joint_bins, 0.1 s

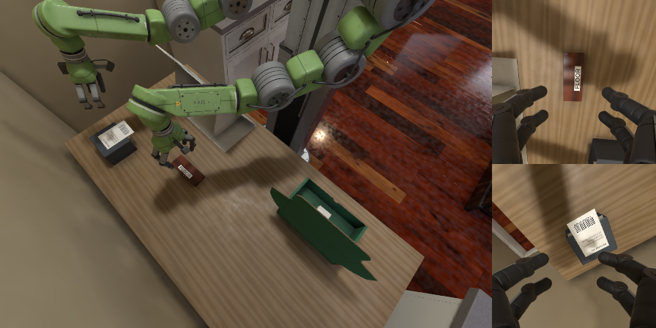R joints 23 15 49 46 47 -123 -39, 608 -394 1014, 21 0 -98, 49 87 10, 61, tips 18 -39 139, 18 38 140, -18 38 139, -18 -39 140. L joints -30 19 42 41 46 -129 -102, 541 -63 961, 0 0 -100, 100 3 0, 71, tips 19 44 146, 18 -43 146, -18 -44 146, -18 43 146. Torso joints 805. Base. Camera 633 323 1625, -31 -27 -91, -69 72 2

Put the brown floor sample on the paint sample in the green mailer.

128 128 128 128 128 128 128 123 128 128 128 128 128 128 128 128 128 128 128 128 128 128 128 128 128 128 128 144 128 128 128 128 128 128 128 128 128 128 128 128 128 128 128 128
